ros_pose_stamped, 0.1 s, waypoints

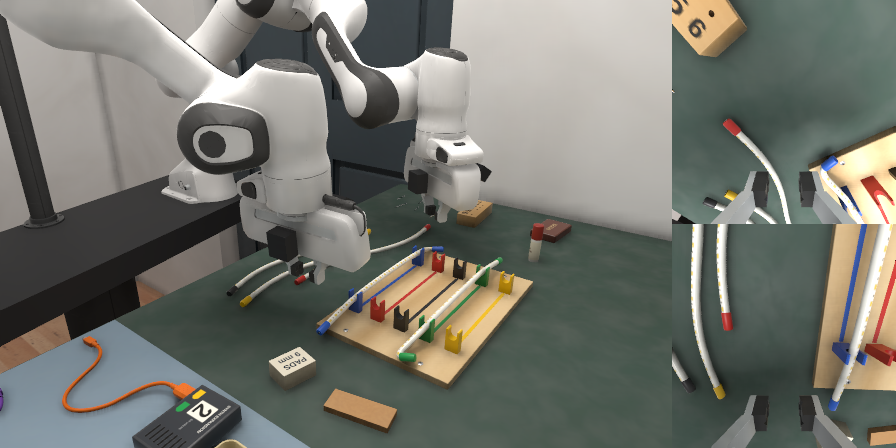R 681 -105 69, 1 8 -100, 99 -12 0, 25. L 764 213 65, 0 -1 -100, 76 -65 1, 25. Camera 1024 -620 397, -46 80 -38, 87 49 -1
right_pose: {position: {x: 0.6809, y: -0.1053, z: 0.0686}, orientation: {x: -0.747, y: -0.664, z: -0.029, w: 0.029}}
right_gripper: {position: 0.0247}
left_pose: {position: {x: 0.7641, y: 0.2130, z: 0.0647}, orientation: {x: 0.907, y: 0.420, z: -0.001, w: 0.005}}
left_gripper: {position: 0.0247}

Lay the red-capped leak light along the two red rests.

right_pose: {position: {x: 0.6474, y: -0.0676, z: 0.0628}, orientation: {x: -0.748, y: -0.664, z: -0.013, w: 0.011}}
left_pose: {position: {x: 0.7455, y: 0.2432, z: 0.0606}, orientation: {x: 0.824, y: 0.566, z: 0.002, w: 0.002}}
